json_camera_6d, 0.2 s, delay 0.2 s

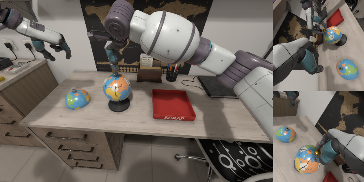R -112 -114 573, 1 78 63, -37 -58 73, 17, tips 21 30 153, 24 81 155, 9 55 83. L -361 -161 526, -16 45 88, -93 23 -28, 26, tips 21 -26 153, 22 -90 154, 9 -54 93. Base. Camera 526, 0 -78 -63
{"right": {"position": [-0.112, -0.114, 0.573], "rotation": [-0.929, 0.239, -0.283, -0.371, -0.578, 0.727], "gripper": 0.017, "thumb": [0.021, 0.030, 0.153], "index": [0.024, 0.081, 0.155], "middle": [0.009, 0.055, 0.083]}, "left": {"position": [-0.361, -0.161, 0.526], "rotation": [0.329, 0.864, -0.381, -0.931, 0.230, -0.283], "gripper": 0.026, "thumb": [0.021, -0.026, 0.153], "index": [0.022, -0.090, 0.154], "middle": [0.009, -0.054, 0.093]}, "base": [0.000, 0.000, 0.000]}

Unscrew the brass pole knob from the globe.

{"right": {"position": [-0.112, -0.114, 0.573], "rotation": [-0.929, 0.239, -0.283, -0.371, -0.578, 0.727], "gripper": 0.012, "thumb": [0.022, 0.035, 0.152], "index": [0.025, 0.076, 0.154], "middle": [0.009, 0.055, 0.086]}, "left": {"position": [-0.361, -0.161, 0.525], "rotation": [0.329, 0.864, -0.381, -0.931, 0.230, -0.283], "gripper": 0.026, "thumb": [0.021, -0.026, 0.154], "index": [0.022, -0.090, 0.154], "middle": [0.008, -0.054, 0.093]}, "base": [0.000, 0.000, 0.000]}
